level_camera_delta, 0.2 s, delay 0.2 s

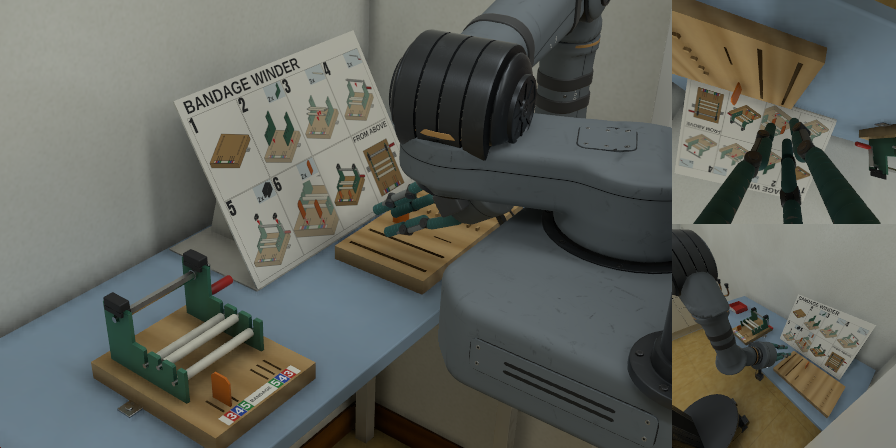R 84 664 1195, -64 58 50, 8 70 -70, 26. Base. Camera 766, 0 49 87, 100 0 0

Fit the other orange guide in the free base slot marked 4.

R544506574500501500500 B500500500
